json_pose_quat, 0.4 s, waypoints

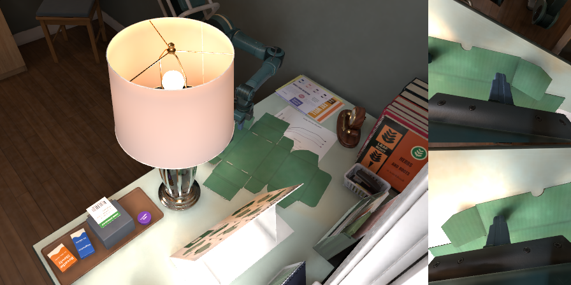R 451 -178 15, 0 -1 -100, -16 99 -1, 0. L 431 -31 36, -1 2 -100, -16 99 2, 0. Base. Camera 1052 -916 1136, -43 50 -75, 72 70 5
{"right": {"position": [0.451, -0.178, 0.015], "rotation": [0.002, -0.078, 0.997, -0.005], "gripper": 0.000}, "left": {"position": [0.431, -0.031, 0.036], "rotation": [0.006, 0.079, -0.997, -0.010], "gripper": 0.000}, "base": [0.000, 0.000, 0.000]}

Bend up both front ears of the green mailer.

{"right": {"position": [0.451, -0.179, 0.013]}, "left": {"position": [0.430, -0.031, 0.014], "rotation": [0.005, 0.079, -0.997, -0.009]}}
